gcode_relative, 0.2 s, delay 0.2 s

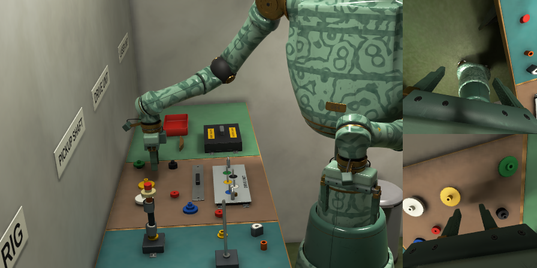R 290 -563 58, 1 0 -100, -82 -57 -1, 42. L 388 136 126, 0 0 -100, 0 -100 0, 110. Base. Camera 1496 508 808, -75 -54 -38, -57 82 -6

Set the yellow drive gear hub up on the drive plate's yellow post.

T1 G91 G1 X26.4 Y2.9 Z1.0
